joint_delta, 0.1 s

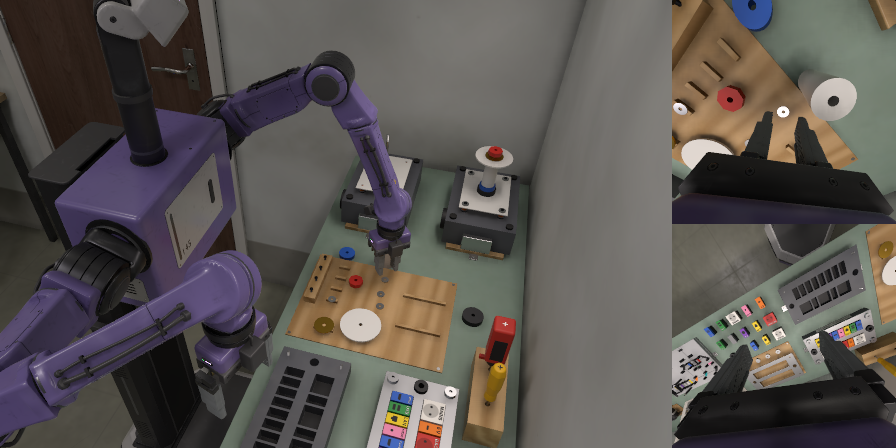R joints 159 79 48 123 64 134 -170, 369 -330 374, 0 0 -100, 29 96 0, 94. L joints 126 5 -1 103 0 -26 -44, 476 274 50, 0 0 -100, 79 61 0, 33. Torso joints 780. Base. Camera 628 -732 1092, -21 72 -66, 96 29 1

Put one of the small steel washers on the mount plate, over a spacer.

R499499500499501499501500 L464500502480495518496500 B500500500
